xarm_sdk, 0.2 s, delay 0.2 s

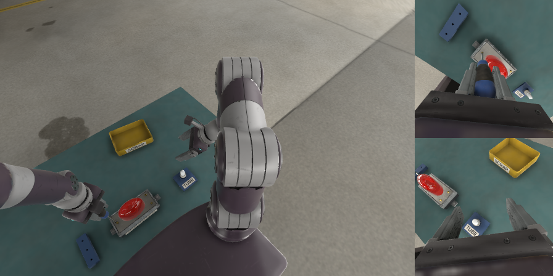R 385 -256 179, 51 52 -68, 72 -69 1, 85. L 357 88 196, 5 0 -100, 54 -84 3, 30. Base. Camera -4 -49 854, 43 -38 -82, -66 -75 0
right.set_servo_cartesian([384.8, -256.5, 178.8, 179.2, -47.0, 46.6])
right.set_gripper_position(771)
left.set_servo_cartesian([357.0, 87.8, 196.4, 178.4, -2.6, 32.5])
left.set_gripper_position(271)
base.move(0.0, 0.0, 0.0)

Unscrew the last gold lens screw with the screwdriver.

right.set_servo_cartesian([384.9, -256.6, 178.7, 179.2, -47.0, 46.6])
left.set_servo_cartesian([355.9, 86.1, 196.7, 178.6, -2.4, -2.8])
left.set_gripper_position(189)
base.move(0.0, 0.1, 0.0)
